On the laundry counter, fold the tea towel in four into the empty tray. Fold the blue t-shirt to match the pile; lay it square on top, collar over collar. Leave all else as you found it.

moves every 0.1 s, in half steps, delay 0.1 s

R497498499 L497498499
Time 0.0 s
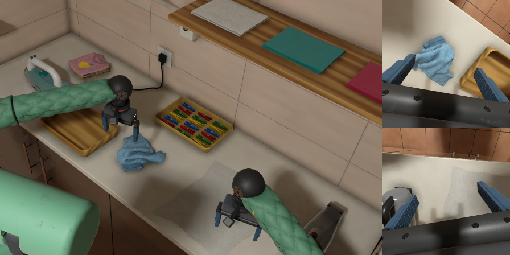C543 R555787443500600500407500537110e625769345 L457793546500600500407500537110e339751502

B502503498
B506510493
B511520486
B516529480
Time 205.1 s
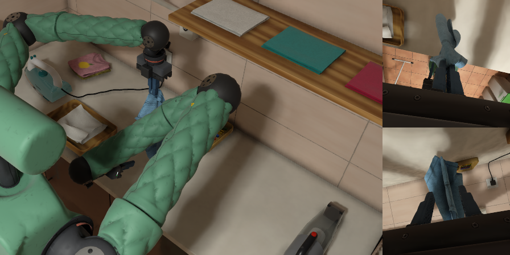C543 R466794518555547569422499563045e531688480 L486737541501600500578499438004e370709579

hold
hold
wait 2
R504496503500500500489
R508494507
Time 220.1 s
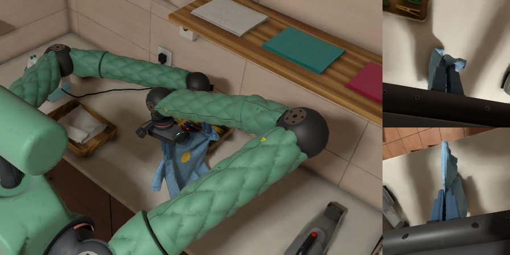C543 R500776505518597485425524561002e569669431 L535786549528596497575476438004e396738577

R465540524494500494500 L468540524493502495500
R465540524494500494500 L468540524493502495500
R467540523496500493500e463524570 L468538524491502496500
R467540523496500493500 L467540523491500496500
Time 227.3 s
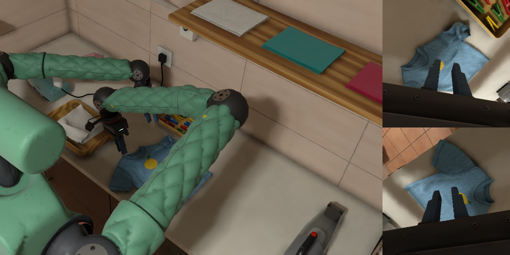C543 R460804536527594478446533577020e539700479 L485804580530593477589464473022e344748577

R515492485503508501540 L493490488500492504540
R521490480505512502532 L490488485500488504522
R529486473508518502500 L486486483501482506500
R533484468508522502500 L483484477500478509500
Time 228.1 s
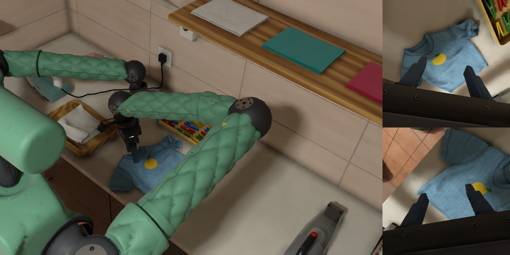C543 R473800525518597483469522592069e557694462 L479800572525595484597475499070e339743576

R544486460511532503500 L476486468500470513500
R545488462511530503500 L476488468498470513500
R545490462512530505500 L476490468498470513500
R544492460512532505500 L476492465500470513500
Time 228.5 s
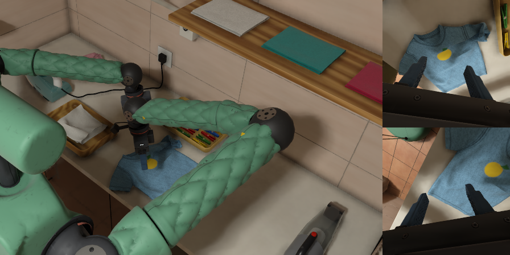C543 R483797517512599488492513599069e569693448 L473797565519597488596484522070e337741576

R544494463511530503500e539500442 L478492464500470513500e508492502
R543494465511530503500 L476494465499470512500e508490502
R542496464508532502500 L477496467501470511500
R542498464506534503500 L479498466501472511500
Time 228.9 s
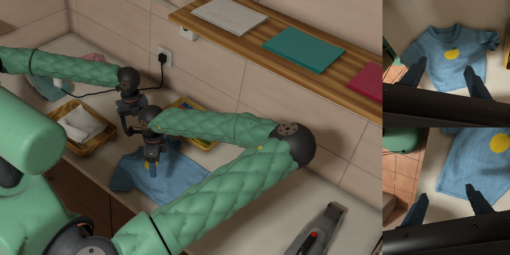C543 R493797509506600494515505599069e577692434 L468797558512599492589493544070e336739576

R542500468506532503500 L483500464503474510500
R544502467504532503500 L484500461505472509500
R543502470504532503500e526510452 L485500460505472509500
R539502472504532503500e523508454 L485502460502474508500
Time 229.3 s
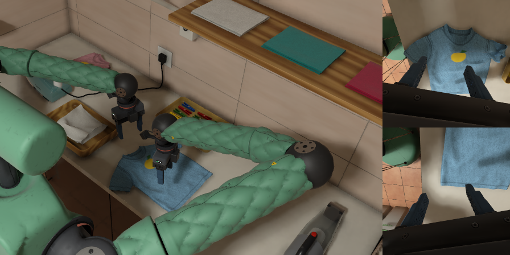C543 R502797502503600497539502592069e584693421 L464797551507600497578497562070e337739576

R535502476504528503500 L487504464502478508500
R530504479504524503500 L490504469503480505500
R525502484503520501500 L493502474503484505500
R518502488503516501500 L493502479502488504500
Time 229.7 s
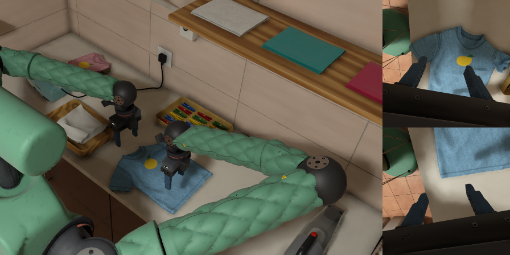C543 R510798498500600499558500582069e588694412 L462798544502600500567499575070e340739577

R511502492503510501500 L497500486501492502500
R505500493500506500500 L497498490501496502500
R502498495500502500500 L499498494501498502500
R501498497
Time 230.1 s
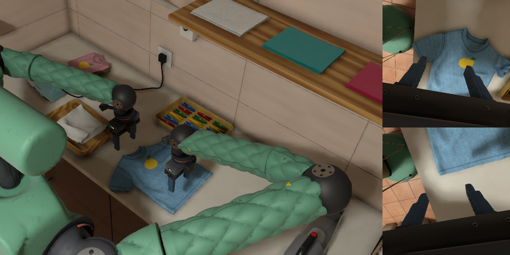C543 R512799497500600500563500577069e589695409 L461799541500600500563499578070e340740577

R501498497
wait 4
L499498498
hold
hold
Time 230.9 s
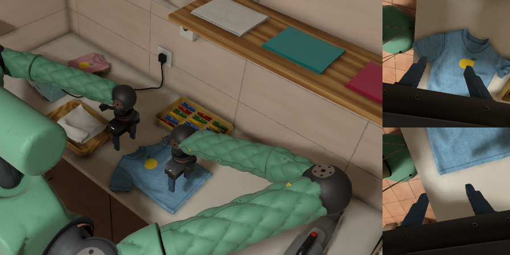C543 R512799497500600500563500578069e589695409 L461799542500600500563500578070e340740577

hold
R500506500 L499504498500500500497
R502516504 L499516503
R503532510 L498532508
R504546516e497530531 L498546513
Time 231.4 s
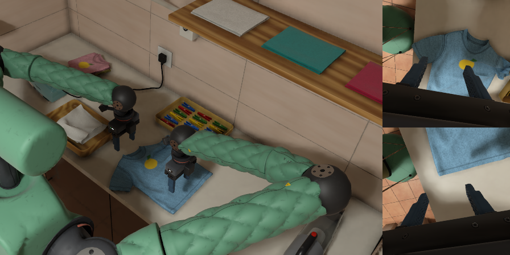C543 R512802498500600500563500578069e589698411 L461802542500600500563500578067e340742577

R505556518e498534533 L499556514
R504558516e498542533 L498558513
R502562512e496544534 L496560509
R502562508e497544529 L498560508
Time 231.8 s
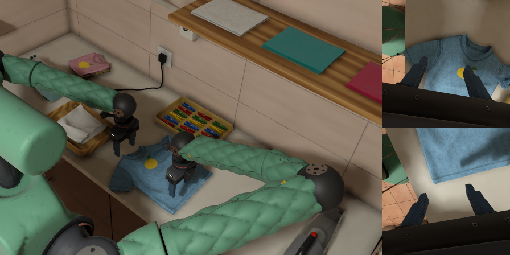C543 R513815502500600500563500578069e588705418 L460815546500600500563500578067e339747576

R503562505e496546527 L498562505
R502560504e497544524 L501560502
R502560499e496544522 L499560498
R501552497e495538521 L501550497
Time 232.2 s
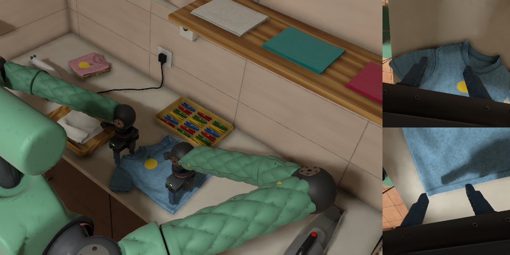C543 R514829504500600500563500578069e588713422 L460829548500600500563500578067e339753575

R500538496 L500538496
R501522497 L501520497
R501508497500500500497 L498508496
hold
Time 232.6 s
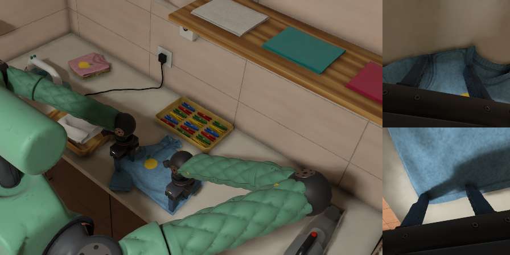C543 R514836504500600500563500578069e588716424 L460836548500600500563500578067e339755574

hold
hold
hold
hold
R499502498500500500490 L501502497500500500490
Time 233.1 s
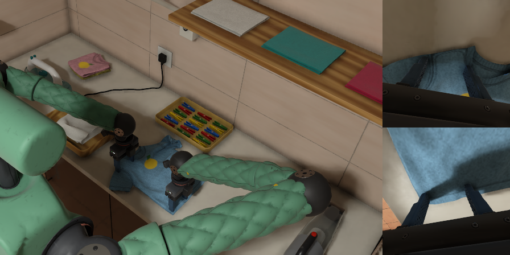C543 R514836504500600500563500578067e588717424 L460836547500600500563500578067e339755574

R499502498500500500490 L501502497500500500490
R500502496500500500497 L499502498500500500494
L498502496
hold
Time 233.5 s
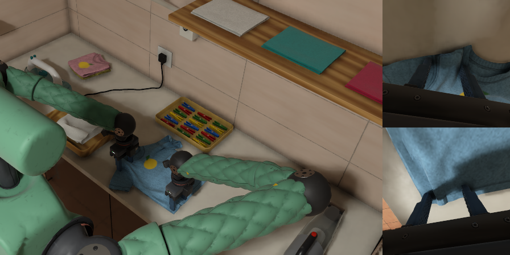C543 R514836504500600500563500578057e587717424 L460836548500600500563500578053e339755574

hold
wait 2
L500502496501500502503
hold
hold
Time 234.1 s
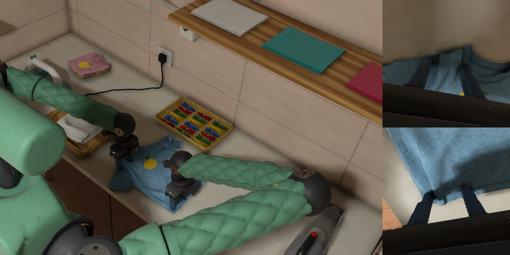C543 R514836504500600500563500578054e587717424 L460836548500600500562500578053e340755574

hold
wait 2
R501504497501500502490 L498502496500500500490
R501504497501500502490 L498502496500500500490
R501502497500500500490 L500502496500500500490
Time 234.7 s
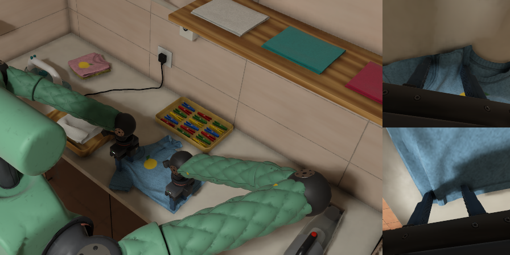C543 R514836504500600500563500578054e588717424 L460836548500600500562500578053e340755574

R501502497500500500490 L501502497500500500490
R500504496500500500493 L499502498500500500490
L498502496500500500497
R500502496500500500503 L500502496500500500504
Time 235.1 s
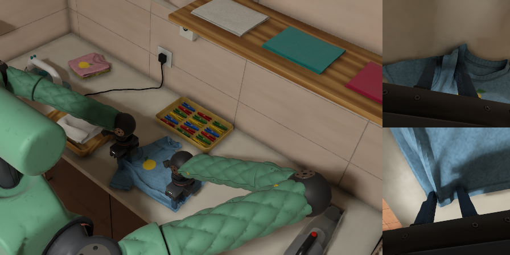C543 R514836504500600500563500578037e588717424 L460836548500600500562499578036e339755574

hold
hold
hold
hold
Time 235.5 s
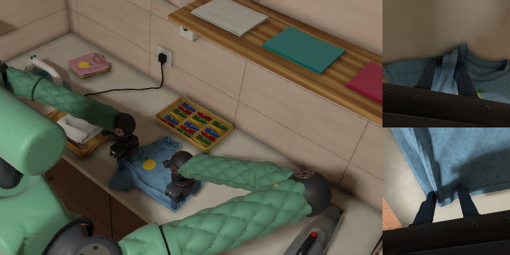C543 R514836504500600500563500578040e588717424 L460836548501600500562499578036e339755574

hold
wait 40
R501504497500500500490 L498502496500500500490
R501504497500500500490 L498502496500500500490
R499502498500500500490 L500502496501500502490
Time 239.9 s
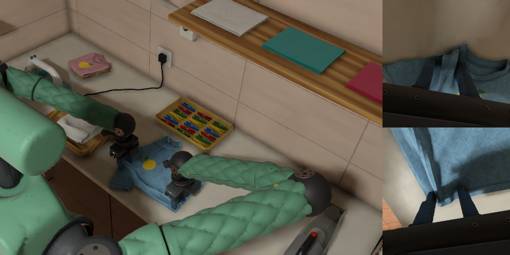C543 R514836504500600500563500578031e588717424 L460836548501600500562499578040e339755574

R499504498500500500490
R500504496500500500490
L498502496500500500492
R501502497500500500505
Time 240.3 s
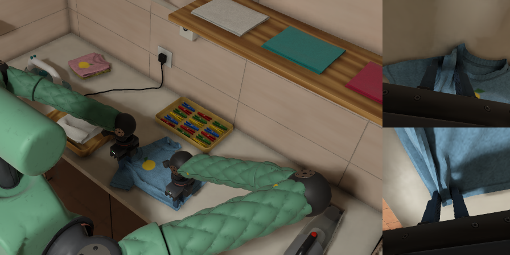C543 R514836504500600500563500578021e588717424 L460836548500600501562499578030e340755574

R501502497500500500504
L498502496500500500503
hold
hold
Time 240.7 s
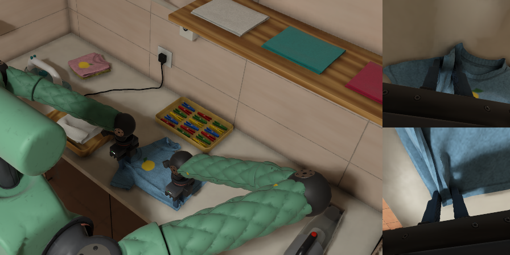C543 R514836504500600500563500578024e588717424 L460836548500600501562499578025e339755574

hold
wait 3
R500504496500500500490 L501502497500500500490
R500504496500500500490 L501502497500500500490
R501502497501500502490 L498502496500500500490
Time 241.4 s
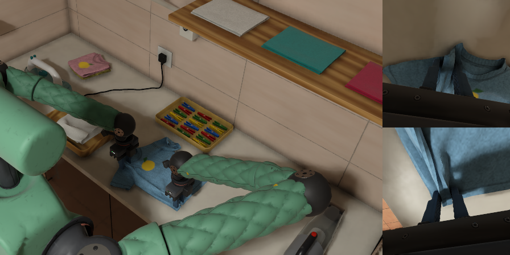C543 R514836504500600500563500578015e588717424 L460836548501600501562499578017e339755574

L498502496500500500494
hold
hold
hold
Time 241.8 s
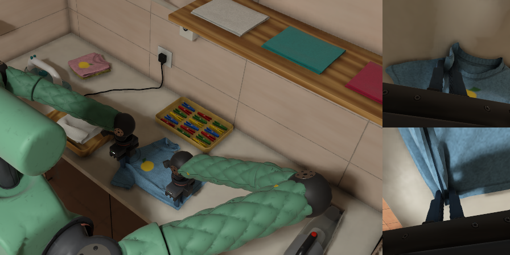C543 R514836504500600500563500578011e588717423 L460836548501600501562499578011e339755574

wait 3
R500504496500502500494 L500502496499500503494
R500504496500502500494 L500502496499500503494
R501504497500500500494 L500502496500500500494
R501504497500500500495
hold
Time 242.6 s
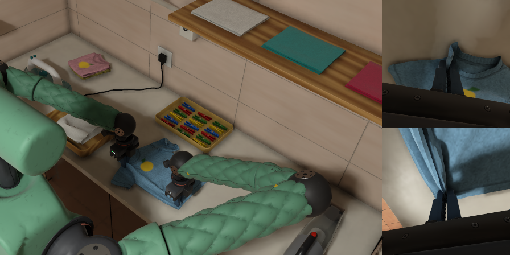C543 R514836504500600500563500577005e588717424 L460836548501600500562499578004e339755574

hold
hold
R500504496500500500490 L498502496500500500490
hold
hold
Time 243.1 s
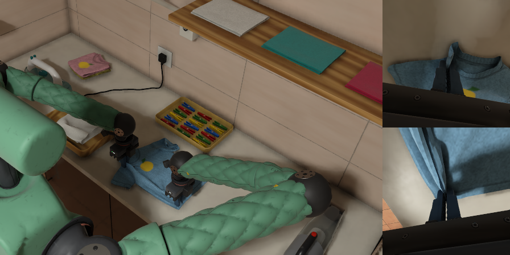C543 R514836504500600500563500577004e588717424 L460836548501600500562499578004e339755574

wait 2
R500498496 L500498496
R500492496 L500492496e511496503
R500482496 L498480496e509488504
R500468496 L498466496
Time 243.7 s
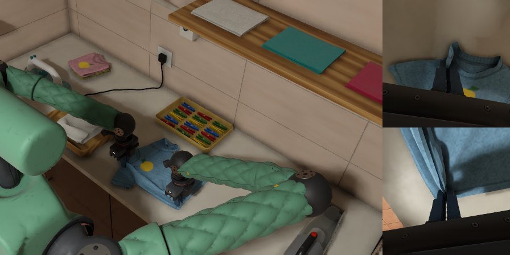C543 R514835504500600500563500577004e588716423 L460835548501600500562499578004e339754575

R499454494 L498454496
R498446492e499472494 L497446495
R499438494e500466491 L496438493
R497436495e498470492 L495436496
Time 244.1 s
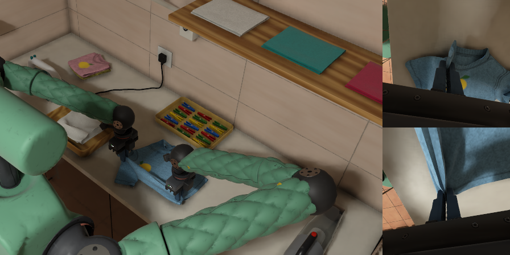C543 R513823503500600501563500577004e588709420 L459824547501600500562499578004e337749575

R496434493e499470489 L497434495
R499436494e501472486 L497434495
R499434494e500472487 L497432495
R497434490e498472488 L496432493
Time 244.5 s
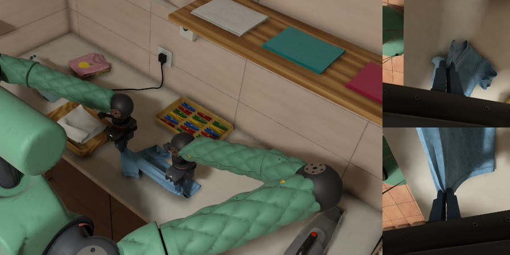C543 R513809502500600500563500577004e588701416 L458809547501600500562499578004e336743576

R495434491e500474487 L495434491
R495432491e498472488 L495432491
R495434491e498472488 L495434491
R495434491e496472488 L495434491
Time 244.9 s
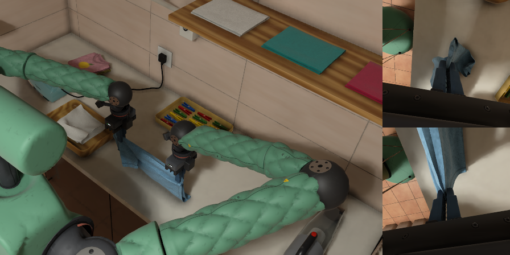C543 R512795501500600501563500577004e588693411 L457795545501600500562499578004e335737576

R497436490 L495434491
R497436490 L495434491
R495438491 L495438491
R495442491 L495442491
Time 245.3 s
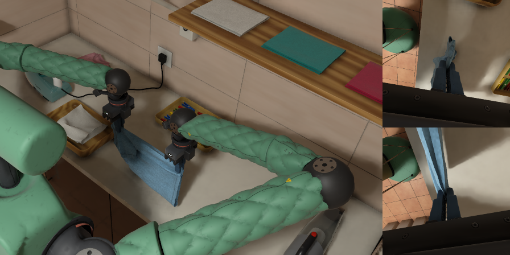C543 R511781499500600500563500577004e587686407 L456781544501600500562499578004e334732576

R495454491e494482497 L495454491
R496466493 L498464492
R497476495 L499476494
R500486496 L500486496
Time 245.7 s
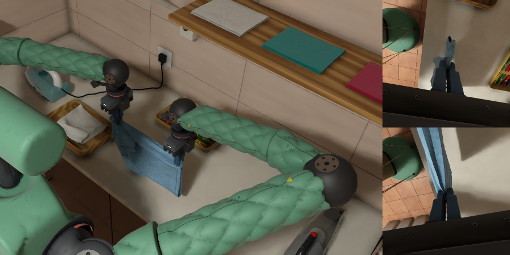C543 R510774498500600500563500577004e587682405 L455774543501600500562499578004e334729576

R500492496 L501492497
hold
hold
hold
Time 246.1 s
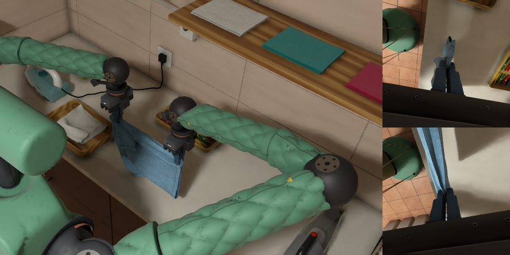C543 R510773498500600500563500577004e587682404 L455773543501600500562499578004e334729576

L498496496
hold
hold
hold
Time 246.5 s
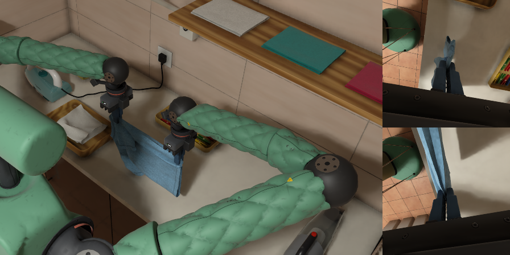C543 R510773498500600500563500577004e587682404 L455773543501600500562499578004e334729576

hold
hold
hold
hold
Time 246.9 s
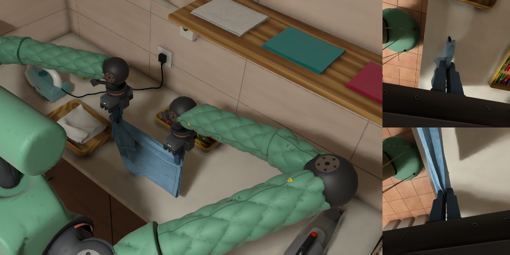C543 R510773498500600500563500577004e587682404 L455773543501600500562499578004e334729576

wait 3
R502500499 L501498497
R503502501 L503500501
R507504505 L507502505
R512506509 L512506509e518500504
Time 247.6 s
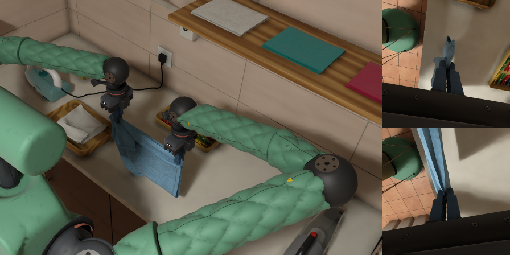C543 R511774499500600500563500577004e587682405 L456774544501600500562499578004e335729576

R515510515 L515510515
R518514520 L518512520
R520518521 L520516521
R522522524e499518523 L522522524
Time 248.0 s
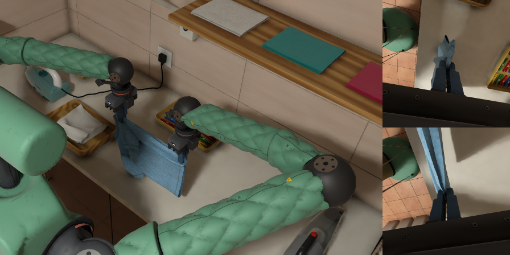C543 R514777504500600500563500577004e587685407 L460777549500600500562500578004e337730577

R521526523 L521526523
R520526521 L520526521
R520528521 L520528521
R520528521 L519528522
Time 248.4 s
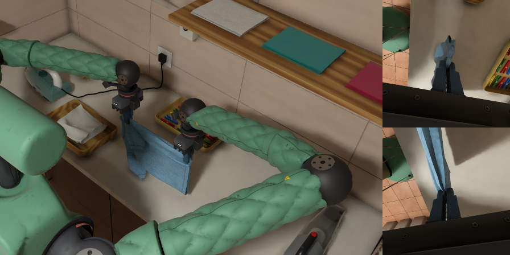C543 R519784510500600500563500577004e587689410 L464784554500600500562500578004e340733577

R519530519 L519528519
R519530519 L520528521
R520530521 L520528521
R519530522e496522527 L518530520
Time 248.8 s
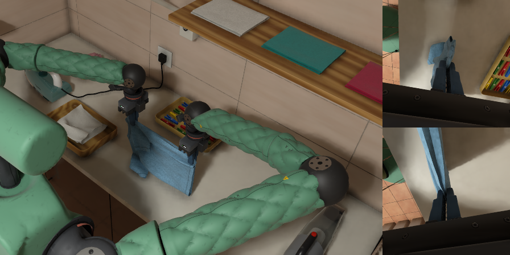C543 R524791515500600500563500577004e587694414 L469791560500600500562500578004e344736578

R519530522 L519530522
R519528522 L519528522e531510503
R520528521 L520526521
R522528520 L520526521
